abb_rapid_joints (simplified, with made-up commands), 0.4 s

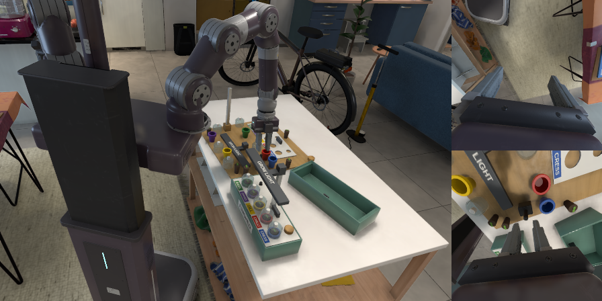R joints 35 42 24 102 -26 20 145, 318 -408 116, -16 -7 -98, 42 -91 -1, 27. L joints 45 28 3 108 0 41 -45, 338 462 295, 0 0 -100, 0 100 0, 94. Torso joints 834. Base. Camera -691 -436 803, 80 14 -58, 22 -97 6
T_ROB_R: MoveAbsJ [35.0,41.8,23.9,102.0,-25.8,19.5,145.3], v10, fine, tool0;
T_ROB_R: g_MoveTo 26.9;
T_ROB_L: MoveAbsJ [44.8,27.8,3.2,108.1,0.0,41.0,-44.8], v10, fine, tool0;
T_ROB_L: g_MoveTo 94.0;
Set_torso [833.9];
Set_base [0.0,0.0,0.0];

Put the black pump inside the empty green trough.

T_ROB_R: MoveAbsJ [34.8,41.7,24.6,101.7,-27.2,18.9,147.0], v10, fine, tool0;
